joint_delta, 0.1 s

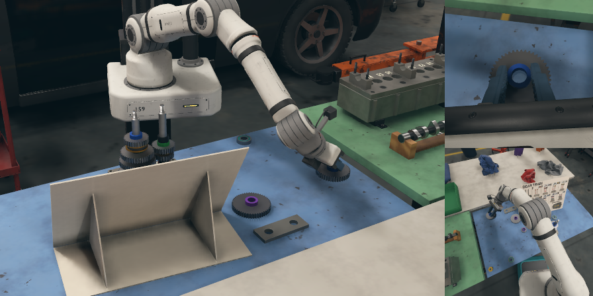R joints -23 63 62 49 73 57, 614 414 118, -40 62 -68, 84 54 1, 30. Torso joints 493. Base. Camera 1887 -135 902, -86 18 -48, 19 98 2

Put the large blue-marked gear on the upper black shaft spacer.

R524451544444582432486
